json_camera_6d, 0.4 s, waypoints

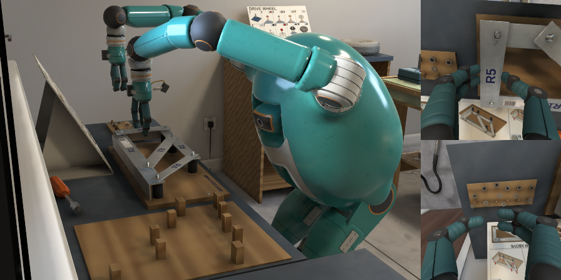R -303 -163 1744, -1 95 30, 36 28 -89, 20, tips 0 -19 129, 12 18 130, -12 18 130. L -198 -34 1568, -1 94 33, 37 31 -87, 33, tips 0 25 145, 12 -24 147, -12 -25 146. Base. Camera 504, 1 -95 -30
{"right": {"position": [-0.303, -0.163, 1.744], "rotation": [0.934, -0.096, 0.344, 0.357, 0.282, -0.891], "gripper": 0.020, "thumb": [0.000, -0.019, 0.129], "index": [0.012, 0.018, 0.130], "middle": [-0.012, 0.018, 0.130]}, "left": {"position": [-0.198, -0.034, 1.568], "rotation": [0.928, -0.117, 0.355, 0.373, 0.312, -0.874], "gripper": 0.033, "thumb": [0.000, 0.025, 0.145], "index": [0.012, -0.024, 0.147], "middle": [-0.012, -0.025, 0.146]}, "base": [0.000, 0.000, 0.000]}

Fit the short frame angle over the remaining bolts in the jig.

{"right": {"position": [-0.303, -0.162, 1.744], "rotation": [0.934, -0.096, 0.344, 0.357, 0.282, -0.891], "gripper": 0.020, "thumb": [0.000, -0.020, 0.129], "index": [0.012, 0.018, 0.130], "middle": [-0.012, 0.018, 0.130]}, "left": {"position": [-0.199, -0.030, 1.570], "rotation": [0.928, -0.116, 0.355, 0.373, 0.312, -0.874], "gripper": 0.018, "thumb": [0.000, 0.009, 0.140], "index": [0.012, -0.011, 0.143], "middle": [-0.012, -0.014, 0.144]}, "base": [0.000, 0.000, 0.000]}
